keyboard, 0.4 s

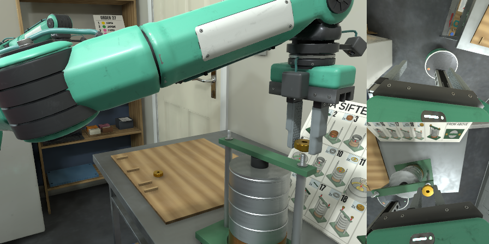R 185 161 456, 1 100 1, 57 0 -82, 27. L -474 144 1245, 0 100 0, 51 0 -86, 110. Base. Camera 419, -1 26 97, 100 2 0

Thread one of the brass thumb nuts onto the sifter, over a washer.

R> f5 x27
